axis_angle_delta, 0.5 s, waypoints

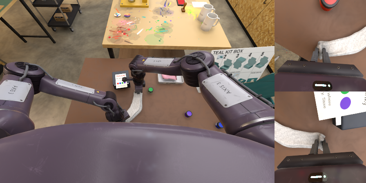R 484 15 15, -5 -1 -100, 99 11 -5, 14. L 264 105 15, 4 -6 -100, 59 -80 8, 13. Base. Camera 118 4 741, 45 2 -89, 5 -100 0

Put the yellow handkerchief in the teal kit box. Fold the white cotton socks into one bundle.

right position: -0.3 -0.1 -0.2; rotation: 0.01 -0.67 -0.75 1.1; gripper: 0.7
left position: 0.1 -0.2 -0.3; rotation: 0.68 0.48 -0.56 1.5; gripper: 0.7
base: 0.0 0.0 0.0
